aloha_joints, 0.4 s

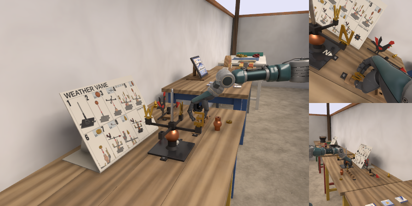R joints 82 35 -89 79 74 -48 31, 675 -59 68, -5 15 -99, 94 35 0, 26, tips 15 26 124, 24 67 125, 7 67 125, -10 40 66, -21 39 59. Torso joints 611. Base. Camera 121 753 429, 69 -66 -28, -70 -72 -2
[1.423, 0.613, -1.549, 1.383, 1.285, -0.839, 0.547, 0.27, 0.015, 0.026, 0.124, 0.024, 0.067, 0.125, 0.007, 0.067, 0.125, -0.010, 0.040, 0.066, -0.021, 0.039, 0.059, 0.611, 0.000, 0.000, 0.000]

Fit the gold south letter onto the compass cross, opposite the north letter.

[1.420, 0.616, -1.544, 1.380, 1.298, -0.838, 0.538, 0.21, 0.015, 0.031, 0.124, 0.024, 0.062, 0.125, 0.007, 0.062, 0.125, -0.010, 0.040, 0.066, -0.021, 0.039, 0.060, 0.611, 0.000, 0.000, 0.000]
